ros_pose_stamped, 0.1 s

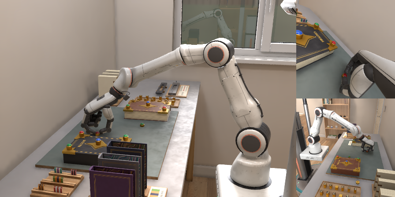R 716 -99 817, 5 2 -100, 96 27 5, 4, tips 24 46 155, 26 82 158, 9 61 105, -14 57 94, -30 56 85. Base. Camera 297 1259 1423, 13 -95 -30, -99 -14 1
pose: {position: {x: 0.7165, y: -0.0988, z: 0.8165}, orientation: {x: 0.604, y: 0.796, z: 0.022, w: 0.015}}
gripper: {position: 0.0039}
thumb: {thumb_x: 0.0242, thumb_y: 0.0463, thumb_z: 0.1552}
index: {index_x: 0.0259, index_y: 0.0817, index_z: 0.1578}
middle: {middle_x: 0.0088, middle_y: 0.0614, middle_z: 0.1053}
ring: {ring_x: -0.0142, ring_y: 0.0569, ring_z: 0.0936}
little: {little_x: -0.0302, little_y: 0.0556, little_z: 0.0845}
base: {forward: 0.0000, left: 0.0000, turn_left: 0.000}

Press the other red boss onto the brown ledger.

pose: {position: {x: 0.7163, y: -0.0987, z: 0.8163}, orientation: {x: 0.604, y: 0.796, z: 0.021, w: 0.015}}
gripper: {position: 0.0027}
thumb: {thumb_x: 0.0243, thumb_y: 0.0475, thumb_z: 0.1540}
index: {index_x: 0.0261, index_y: 0.0800, index_z: 0.1565}
middle: {middle_x: 0.0087, middle_y: 0.0619, middle_z: 0.1053}
ring: {ring_x: -0.0143, ring_y: 0.0577, ring_z: 0.0931}
little: {little_x: -0.0299, little_y: 0.0559, little_z: 0.0838}
base: {forward: 0.0000, left: 0.0001, turn_left: 0.000}
